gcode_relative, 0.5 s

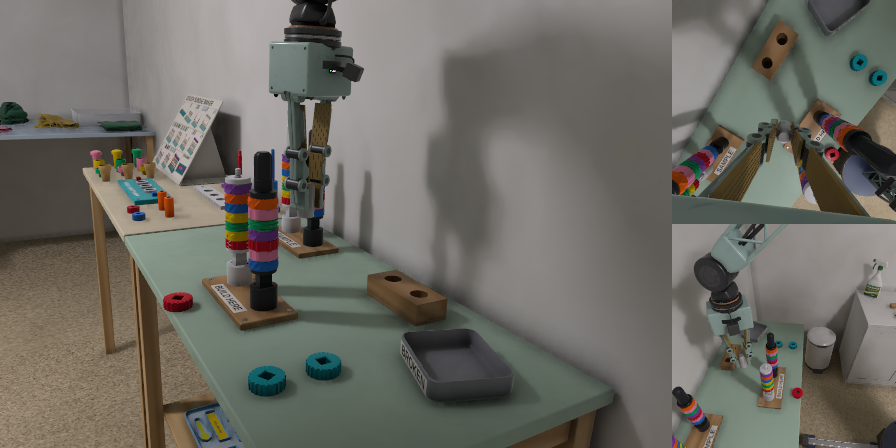R 964 -86 172, -2 1 -100, -90 -44 1, 26. Camera 559 -885 377, 48 83 -27, 87 -49 3

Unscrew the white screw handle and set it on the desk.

G91 G1 X14.6 Y-9.7 Z-105.2 A0.0 B0.3 C-6.2 S0.0
